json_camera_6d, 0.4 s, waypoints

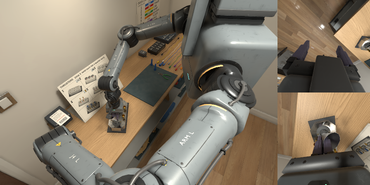R -142 151 995, -3 66 75, -100 -5 0, 9. L -223 330 619, 0 67 74, 7 -74 67, 94. Base. Camera 951, 0 -67 -74
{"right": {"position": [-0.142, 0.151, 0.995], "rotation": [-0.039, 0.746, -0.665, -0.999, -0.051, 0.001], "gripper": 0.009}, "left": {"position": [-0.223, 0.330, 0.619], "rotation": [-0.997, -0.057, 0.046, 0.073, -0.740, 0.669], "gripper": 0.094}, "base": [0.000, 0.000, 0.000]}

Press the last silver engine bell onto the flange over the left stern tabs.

{"right": {"position": [-0.135, 0.157, 1.000], "rotation": [-0.042, 0.753, -0.656, -0.964, -0.202, -0.171], "gripper": 0.000}, "left": {"position": [-0.223, 0.330, 0.619], "rotation": [-0.997, -0.057, 0.046, 0.073, -0.740, 0.669], "gripper": 0.094}, "base": [0.000, 0.000, 0.000]}
